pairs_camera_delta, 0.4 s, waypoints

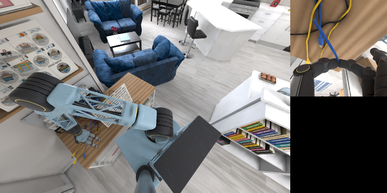R -532 431 899, 4 77 64, 100 1 -8, 0, tips 0 -12 158, 30 94 176, 0 6 160, -30 95 176. Base. Camera 1899, 0 -54 -84

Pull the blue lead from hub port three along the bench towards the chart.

position x=+2 y=+8 z=+51 rotation rx=+0.0 ry=+0.4 rz=-0.4 grip=+1 thumb thumb_x=+0 thumb_y=+16 thumb_z=-11 index index_x=+0 index_y=+0 index_z=+0 middle middle_x=+0 middle_y=-26 middle_z=-19 ring ring_x=+0 ring_y=+0 ring_z=+0 | base forward=+0 left=+0 turn_left=+0.0
